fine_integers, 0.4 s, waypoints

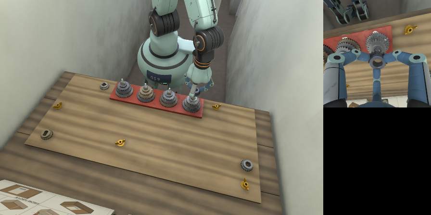R 249 208 125, 0 0 -100, 65 76 0, 32, tips 0 -26 134, 20 12 131, -20 11 131. Base. Camera 805 176 730, -58 -11 -81, -24 97 3
24897,20786,12518,10828,29457,31,3210,0,-2610,13359,2049,1161,13139,-1986,1056,13129,0,0,0

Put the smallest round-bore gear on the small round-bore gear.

24797,20701,9973,10851,29501,121,1768,0,-907,12164,322,-115,11924,-112,85,11840,-14,-16,0
